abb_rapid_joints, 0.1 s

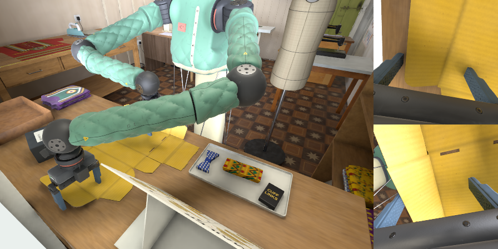R joints 74 11 -91 103 83 -90 -7, 582 186 894, -16 -3 -99, 97 16 -16, 110. L joints 77 35 -88 74 76 -77 -40, 961 246 871, 11 2 -99, -98 -16 -11, 108. Torso joints 719. Base. Camera 1024 727 1390, -62 -52 -59, -65 76 0
T_ROB_R: MoveAbsJ [74.4,11.1,-91.5,102.9,82.6,-90.4,-7.4], vmax, fine, tool0;
T_ROB_R: g_MoveTo 110.0;
T_ROB_L: MoveAbsJ [77.0,35.1,-88.1,73.8,75.9,-77.1,-40.5], vmax, fine, tool0;
T_ROB_L: g_MoveTo 108.0;
Set_torso [719.3];
Set_base [0.0,0.0,0.0];

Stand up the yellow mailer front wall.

T_ROB_R: MoveAbsJ [76.9,11.3,-92.2,104.4,78.6,-89.0,-6.0], vmax, fine, tool0;
T_ROB_R: g_MoveTo 94.0;
T_ROB_L: MoveAbsJ [76.7,35.3,-88.4,74.4,75.3,-76.6,-40.1], vmax, fine, tool0;
T_ROB_L: g_MoveTo 110.0;
Set_torso [717.9];
Set_base [0.1,0.0,0.0];
